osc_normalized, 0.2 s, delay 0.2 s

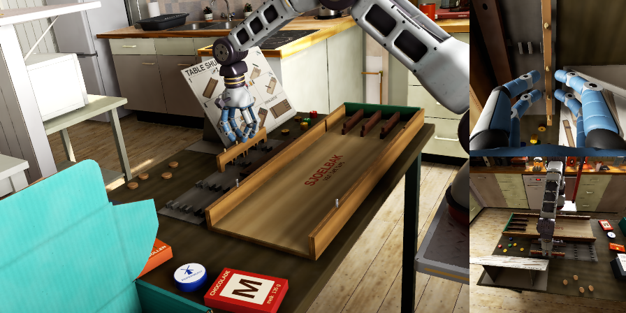R 958 -62 75, -1 0 -100, 100 -2 -1, 22, tips 19 -19 146, 18 19 147, -18 19 147, -18 -19 147. Base. Camera 227 961 543, 55 -74 -39, -82 -55 -12

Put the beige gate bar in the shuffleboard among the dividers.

[0.002, 0.002, -0.028, 0.000, 0.000, 0.000, 0.65, 0.000, 0.000, 0.000, 0.000, 0.000, 0.000, 0.000, 0.000, 0.000, 0.000, 0.000, 0.000, 0.000, 0.000, 0.000]
